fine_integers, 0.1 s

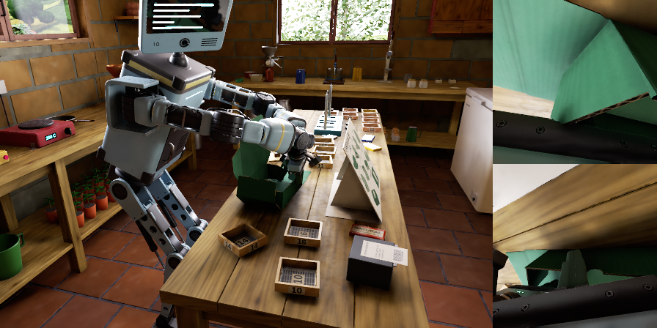R 586 -6 826, 6 32 -95, -15 -93 -32, 0. L 493 107 778, -45 7 -89, -14 -99 -1, 3. Base. Camera 713 -1303 1406, -24 90 -37, 97 25 -2
58592,-578,82597,-28049,2251,-439,0,49340,10749,77817,-30065,2041,7171,340,0,0,0

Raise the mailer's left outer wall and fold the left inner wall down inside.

57931,-249,82448,-27961,2575,-391,4,49272,10717,76946,-29888,2013,7725,498,-20,7,3
